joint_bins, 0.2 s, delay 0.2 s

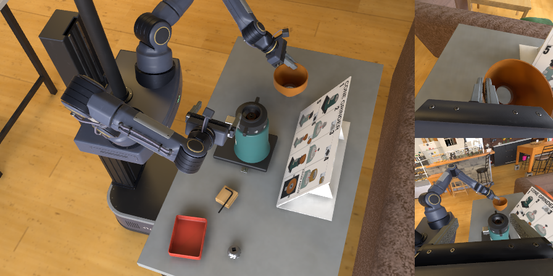R joints 20 13 4 88 45 92 78, 435 -194 440, 4 92 -39, 99 -8 -9, 110. L joints 57 56 58 110 50 -43 78, 580 310 117, 71 6 -71, 8 -100 -1, 6. Torso joints 539. Base. Camera 714 -918 1503, -22 50 -84, 96 28 -9

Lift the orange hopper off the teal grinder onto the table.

128 128 128 128 128 128 128 255 128 128 128 128 129 128 128 0 128 128 128 128
